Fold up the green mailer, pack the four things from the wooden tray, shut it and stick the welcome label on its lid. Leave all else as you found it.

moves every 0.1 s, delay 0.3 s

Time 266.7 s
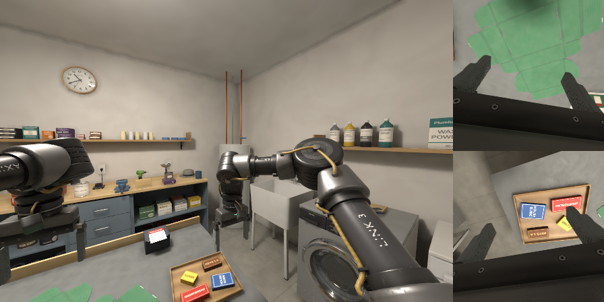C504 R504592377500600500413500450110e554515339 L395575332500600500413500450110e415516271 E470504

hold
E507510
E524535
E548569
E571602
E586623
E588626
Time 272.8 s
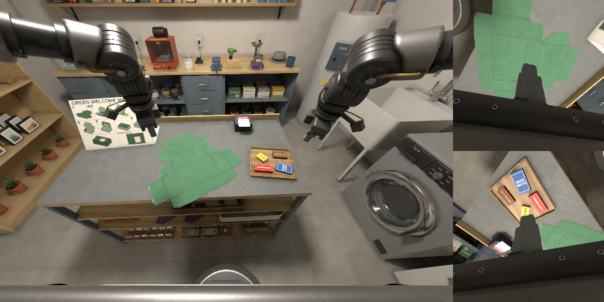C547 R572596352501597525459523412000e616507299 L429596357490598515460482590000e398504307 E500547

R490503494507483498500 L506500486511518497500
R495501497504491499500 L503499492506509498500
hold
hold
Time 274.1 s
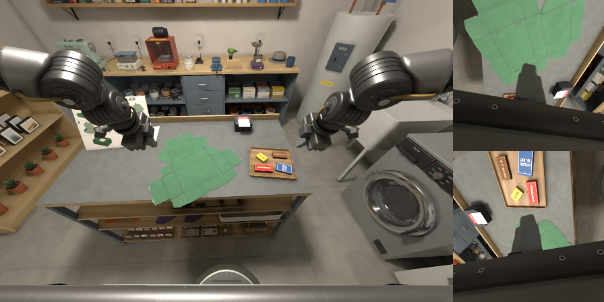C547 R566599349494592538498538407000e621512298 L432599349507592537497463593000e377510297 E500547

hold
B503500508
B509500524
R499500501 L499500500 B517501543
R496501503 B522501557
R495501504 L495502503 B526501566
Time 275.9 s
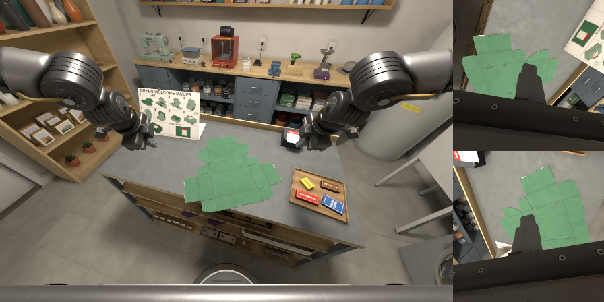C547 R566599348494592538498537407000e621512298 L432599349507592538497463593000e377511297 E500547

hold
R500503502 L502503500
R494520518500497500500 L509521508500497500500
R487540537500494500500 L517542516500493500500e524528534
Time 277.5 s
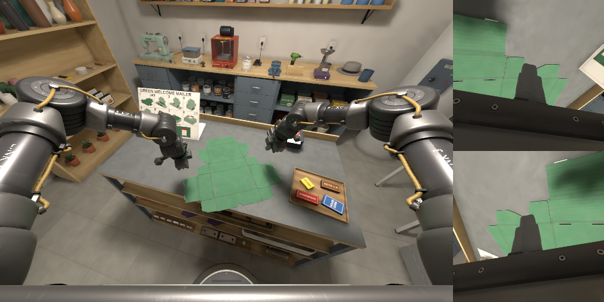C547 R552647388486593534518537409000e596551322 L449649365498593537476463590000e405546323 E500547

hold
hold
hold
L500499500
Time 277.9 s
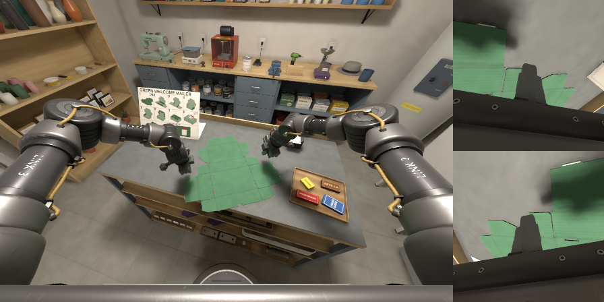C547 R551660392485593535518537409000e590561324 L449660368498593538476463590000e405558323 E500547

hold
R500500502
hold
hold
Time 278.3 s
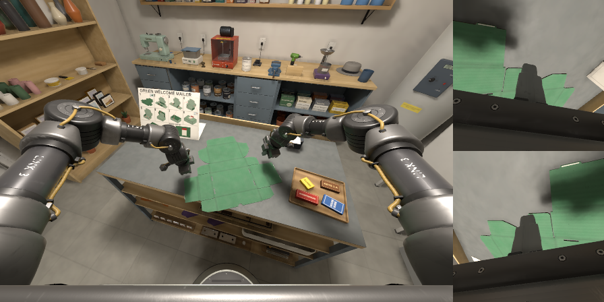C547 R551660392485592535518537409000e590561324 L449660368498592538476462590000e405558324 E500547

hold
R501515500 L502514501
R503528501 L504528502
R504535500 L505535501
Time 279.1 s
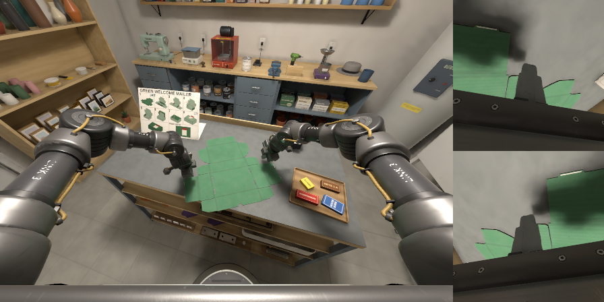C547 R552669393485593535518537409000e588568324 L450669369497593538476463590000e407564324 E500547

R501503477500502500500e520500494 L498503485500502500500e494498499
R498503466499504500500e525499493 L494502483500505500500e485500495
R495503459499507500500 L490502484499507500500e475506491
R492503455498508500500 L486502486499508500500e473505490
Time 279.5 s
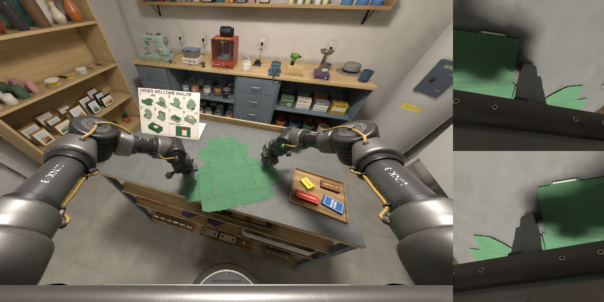C547 R553674391485592536518538409000e588572323 L451674367498592538477462590000e409569323 E500547

R490503454498508500500 L483502487499508500500
R489503456498508500500 L484502488500508500500
R490503460498508500500 L486502488499508501500
R492503467498506500500 L489502491499507501500
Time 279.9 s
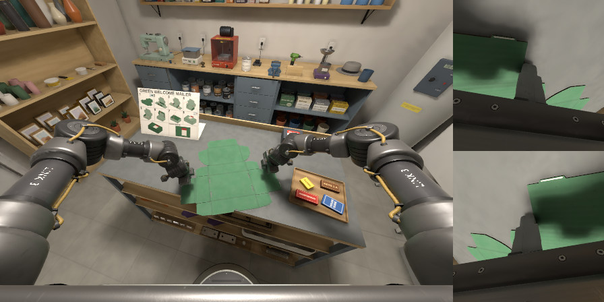C547 R551674377488592538510539408000e596571321 L448674362501592539484462591000e401570321 E500547

R494503474498504500500 L491502493499505501500e487501494
R496503484498502500500 L493502495e491504495
hold
hold
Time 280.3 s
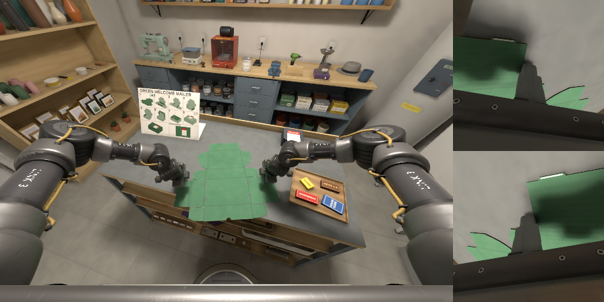C547 R548674364492592539502539408000e600572319 L444674359505592538493462592000e395569319 E500547

hold
R498485497 L499489500499500500500
R497468495499499502510e507477501 L502477500499500499510
R491462486503497505508 L515473498497501496500
R485473470506494508516 L527482492494502495523
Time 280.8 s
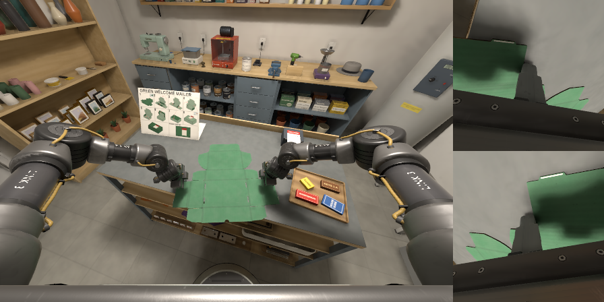C547 R547674362493592538500539408000e600573319 L443674358505592538494462592000e393569317 E500547

R478489453510492511500 L540493487492502492500
R474497445512490513519 L548498486491502491513e518503508
R472501439512490515500 L550501484490502490500e521506508
R471500439512490515506 L549500483490503490506e522505508
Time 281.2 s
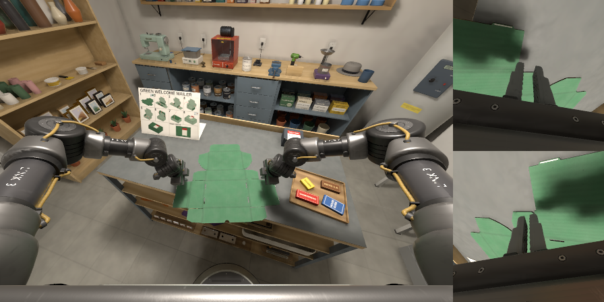C547 R545664356487590541502541409006e606567317 L448667357509593534494466594023e393565318 E500547

R476499449510492513500e528546461 L541500485491503491500
R482499459509493510504e520542464 L533500488493502493507
R485499468508494508500e514539466 L526501491495501494500
R484500467507494508510 L526501491495501494513
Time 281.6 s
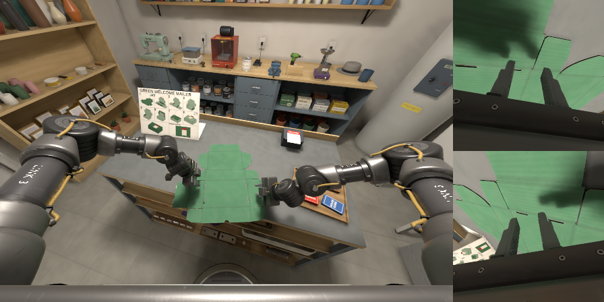C547 R534663335466579550505555417030e618579306 L465667351521595523493478597042e400566321 E500547

R481501461509493510500 L533501489493502493500
R478505455510492511500 L542500486491502491508
R482517466509494509500 L542503485491502491500
R485527484506497506500e486532481 L535506488493502492500
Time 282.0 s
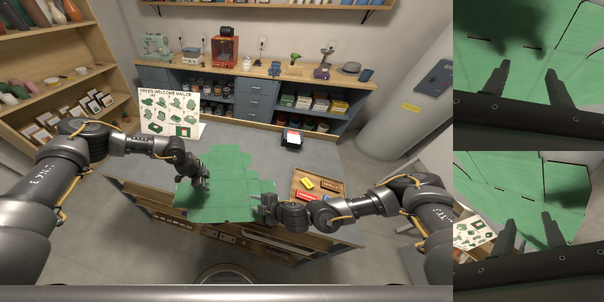C547 R527663320453569554505563423044e624594294 L477667347530594514494487599062e405569322 E500547

R486530502 L521513493
R484525510 L510518498
R484520514 L502518499
R485514514 L500514499
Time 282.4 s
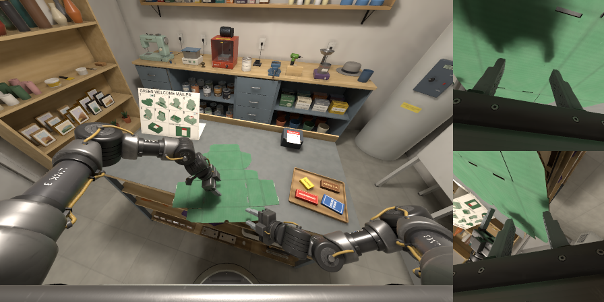C547 R520668309441558557503572430044e622611280 L491668343540592503496498600070e411574324 E500547

R490502509 L500507499
R496490505 L500504500500500500500
R500483503
R500481504
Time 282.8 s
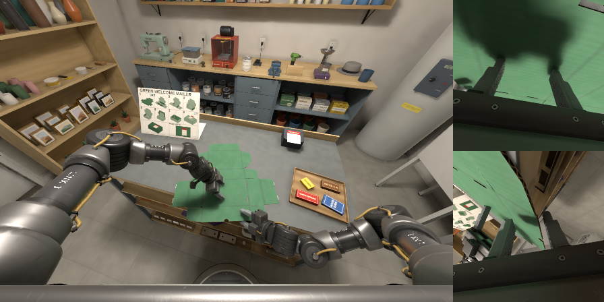C547 R515676312441557557502572431044e616615282 L494674341542591502496500600070e415579322 E500547

R500481506
R499481508e503487511
R499481510
R499484511500500500477
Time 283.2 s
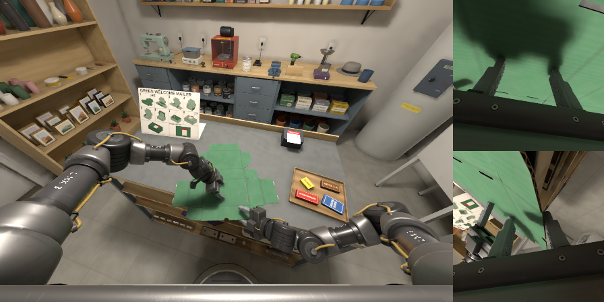C547 R514671314441557557502572430045e616613285 L494674342542591502496500600070e415579323 E500547

R499492506
R499501499501500500460
R499508494500500501472
R499507493
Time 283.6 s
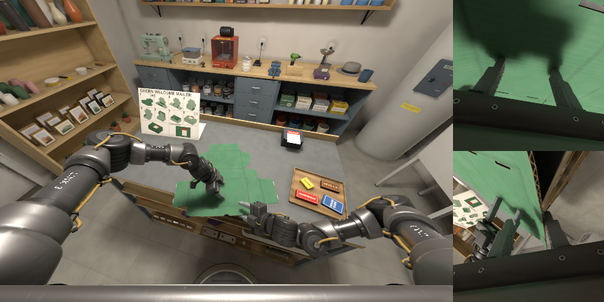C547 R514665317441557557503572430043e617609288 L494674342542591502496500600070e415579323 E500547

R499504497 L499504498
R499503498
R499502499500500500500
hold
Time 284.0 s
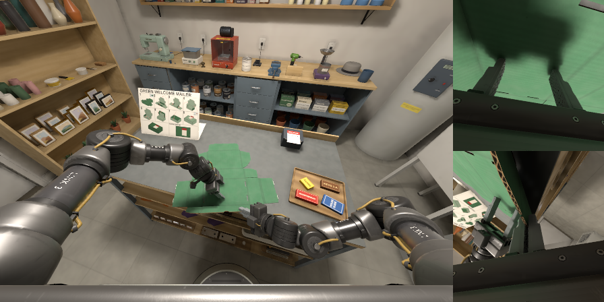C547 R514667315441557557503572430003e617610287 L494674342542591502496500600069e414579323 E500547

hold
hold
R498500502493500500500 L499495498
R498499503487499500500 L499485499e497487503
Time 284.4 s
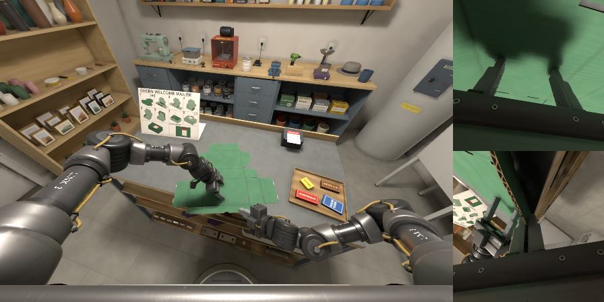C547 R514667315441556558502573431003e617611285 L494674342542591502496500600069e414579323 E500547

R498497505483499500500 L500476500e495481504
R500498504482499499500 L499474502499500499500e495481504
R500498505482500499500 L498477502498498498500
R500499505482500499500 L496481504496495496503
R500499505482500499500 L495484505496494495500
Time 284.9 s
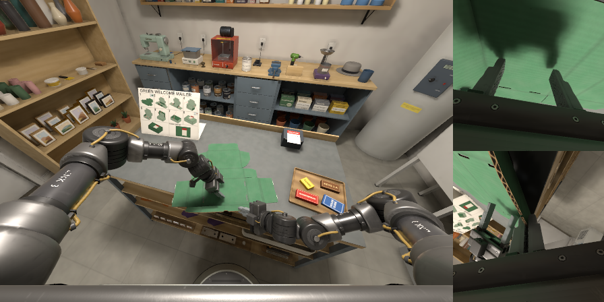C547 R513666316441563551503564423003e617605292 L494669342542591502496500600070e414576323 E500547

R500500505480500499500 L494484507495493494507
R500500507476500499500e483461529 L490486512491488490500
R500500510470500499500 L485488518486482485504
R501501512466500498500 L480490523483478482500
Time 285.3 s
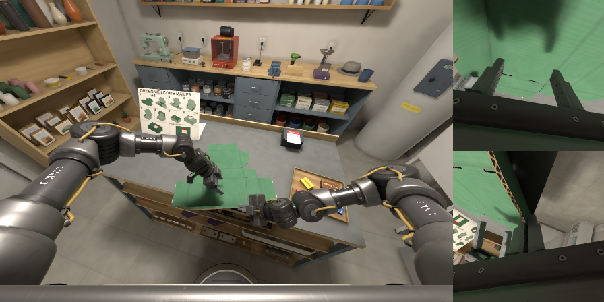C547 R513665318441572536503547412003e615591304 L493661343546589501491504600073e409572323 E500547

R501503512464500497500 L479489525482477481505
R501505511465500497500 L480489525482477481500
R501507511466500497500 L481489525482477481504
R501509510466500497500 L481489525483476481500
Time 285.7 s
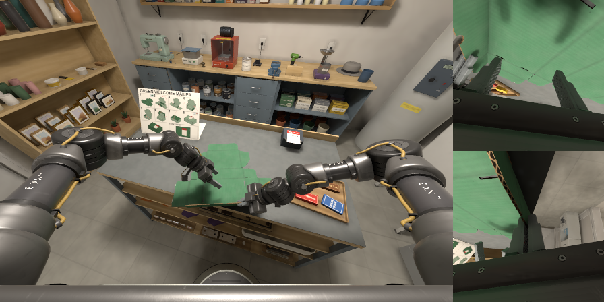C547 R513663322441580510504515401003e609577313 L488657349560580498474522594081e399575319 E500547

R501510509468500497500 L480489525483476481504
R500508506478501498500 L479490526483476481500
R499505501492501498500 L478489527482477481505
R500495494510501499500e514491497 L479488527482477481500e487519480
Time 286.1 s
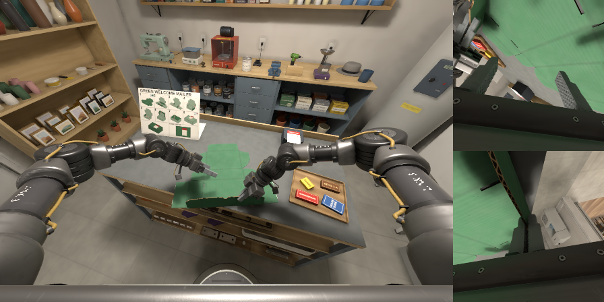C547 R513663326443578474505471404003e599574319 L481652358578563503457550575090e389583312 E500547

R500485489524501500500e532482492 L479488526483476481504e489520481
R501474487531500501500 L478488526483476481500
R500470486533500501500 L476489527483476481504
R500470487533499501500 L476490527483477481500
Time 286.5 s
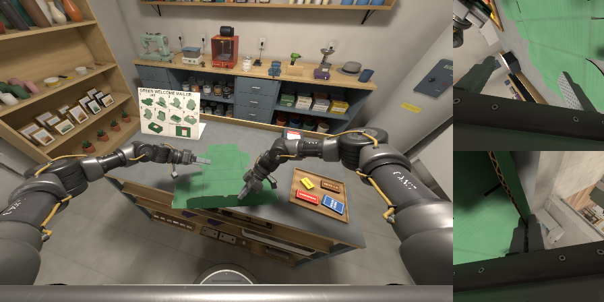C547 R513664327444574463504457410003e594575320 L473648367588545515453576546099e383591304 E500547

R500471487533499501500 L477493526484478482503
R500470488533499502500 L481499523486480484500
R500472488531500502500e515507489 L485507519489484487500
R500481492521500501500 L491518513493489492500
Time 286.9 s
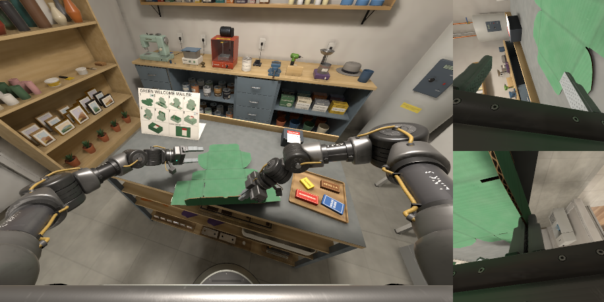C547 R513654323443582497503498400003e608568316 L464644378589529535465593513107e380599297 E500547

R500492496 L496527508496493495500
L500535504
L502537504499499499500
L511525508
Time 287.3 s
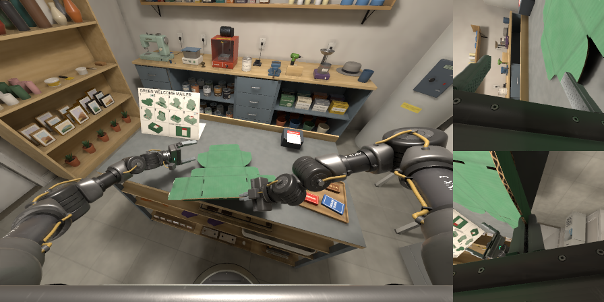C547 R513644318442577528503536407003e614569313 L458646385584520550481598493110e382606293 E500547

L521511512
L528501516
L528500517
L528500517
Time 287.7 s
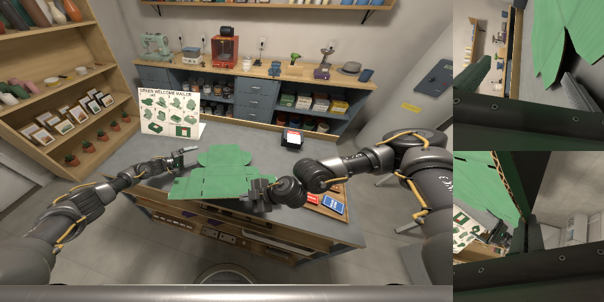C547 R513643318442576529503537407003e614569312 L459658387583519552484598490110e391611294 E500547

L526500516
L518499511
hold
hold
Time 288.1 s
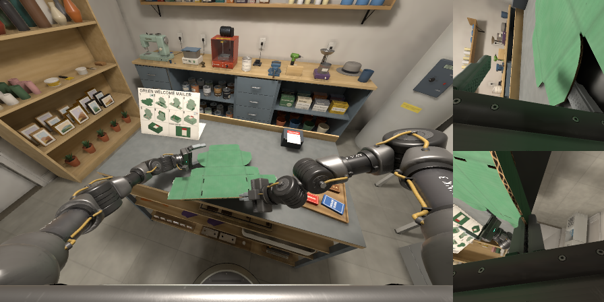C547 R513643318442576529503538407003e614569312 L469659393583519552484598490110e401611300 E500547

hold
hold
hold
R501500500
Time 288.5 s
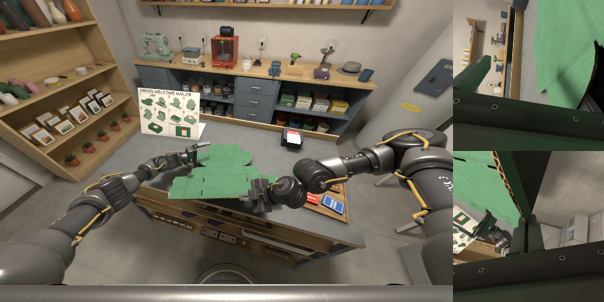C547 R513643318442576529503538407003e614569312 L473659396583519552484598490110e406611303 E500547

R501500499
hold
hold
hold
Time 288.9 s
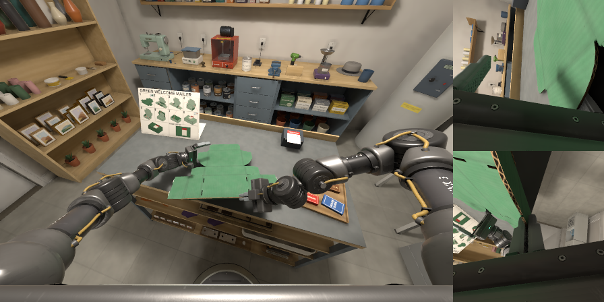C547 R513643318442576529503538407003e614569312 L473659396583519552484598490110e406611303 E500547

R500514498504499500500 L500497498504500499500
R500529497508499501500 L500495496508501499500
R501540496510500501500 L500494494511502498500
R502540496511501500500e510556469 L501493493511502498500
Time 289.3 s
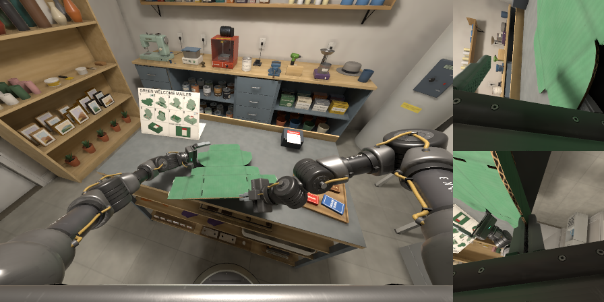C547 R513643318442576529503538407003e614570312 L473659396583519552484598490110e406611303 E500547

R502540496511501500500e505552468 L501493493511502498500
R501538496510501500529e503547468 L500493494511502499500
R502526498507501499500e502532477 L500496496
L500499498503501499500
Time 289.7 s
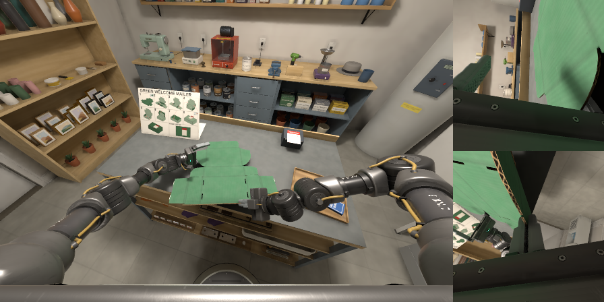C547 R513656317441572536503548412003e617587303 L473657394585511552486599502110e406613301 E500547

R501503500 L500500499
R500501500500500500500 L500500500
hold
R500498498
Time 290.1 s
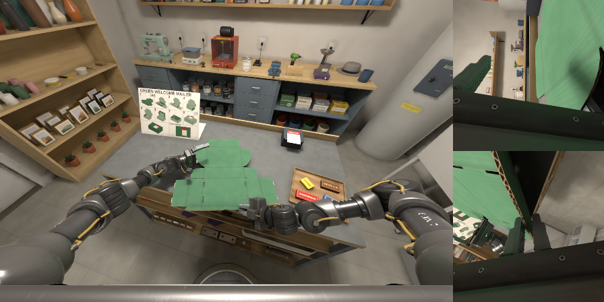C547 R514666316441568544503556417021e618600295 L473655393586505551487598512110e406614300 E500547

R500486491
R500474484499500500500
R500474487496500499500
R500481496493500498500
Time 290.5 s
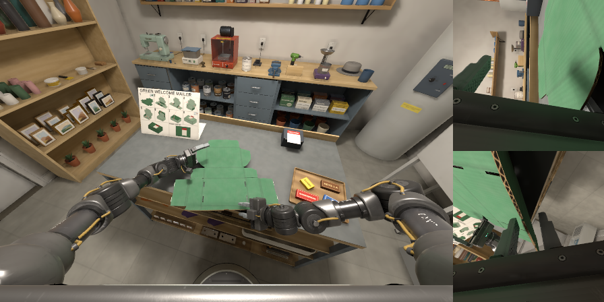C547 R514666316441568544503556417032e618600295 L473655393586505551488598512110e406614300 E500547

R500487503492501498500
R501489507490501497500
R502491513485501495500
R503492523479501493500e466430546
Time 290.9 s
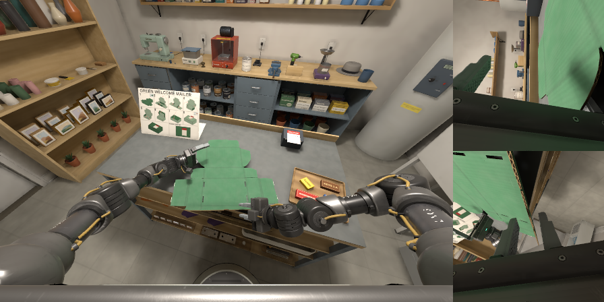C547 R514657312442570541504552415032e619594299 L473655393586505551488598512110e406614300 E500547

R504493531474502490500e463432540
R504493535472503489510e464442530
R500498535474503490500
R494507532480502493524
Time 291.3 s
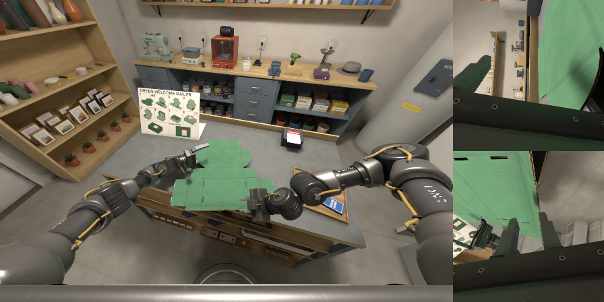C547 R514654316446579528505536407032e611576312 L473655393586505551488598512110e405614300 E500547

R487519529488501496500
R482529527
R482537521
R486541512e477528502
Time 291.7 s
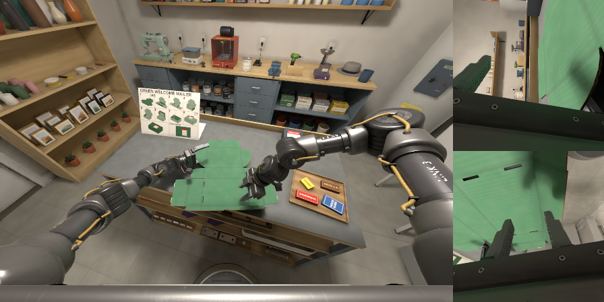C547 R514653329457590502504504400055e599561321 L474655393586505551488599512110e406614300 E500547

R492539505e482526500
R496532501
R499520500
R500510499
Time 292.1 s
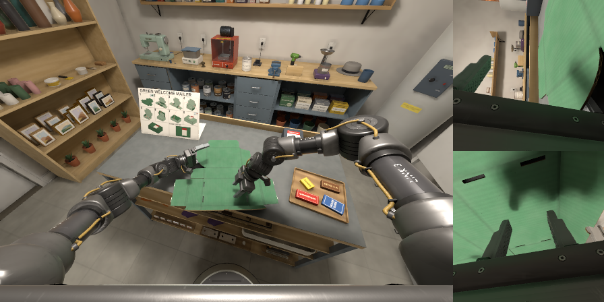C547 R508666337458591498503499400056e588569323 L474655392586505551488599512110e406614300 E500547

hold
hold
L499490495511505501489
L498480490522510501478
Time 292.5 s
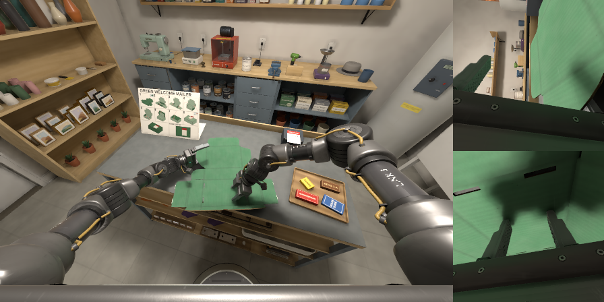C547 R507674338458591499503500400056e585575323 L473655393586505551488599512110e406614300 E500547

L497473486530515502500
L499473484530516504470
L502474483529517507500
L504476482527518509488
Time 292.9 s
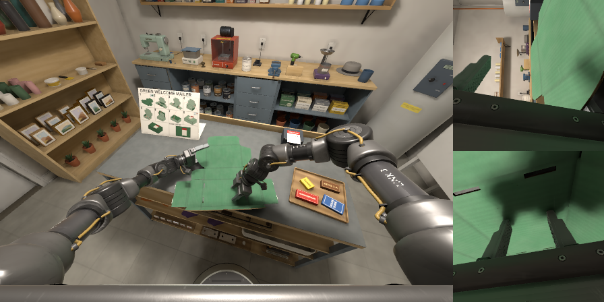C547 R507674338458591499503500400056e585575323 L473652391588499547488596525105e406613301 E500547

L505476482526518512500
L506476482525518515489
L507476481524518517500
L508477481523517518487
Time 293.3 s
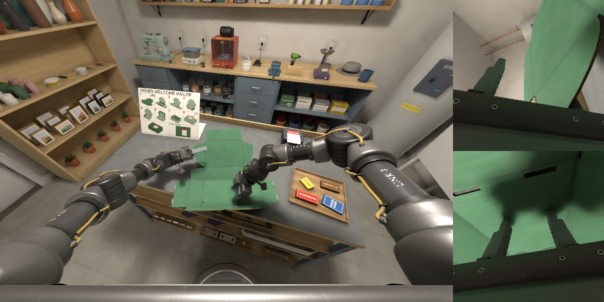C547 R507674338458591499503500400056e585575323 L473642384597493525490579561065e405607306 E500547

L509479479522515520500
L509480477523513521487e477434514
L509482473523511522500
L508484470524509522481
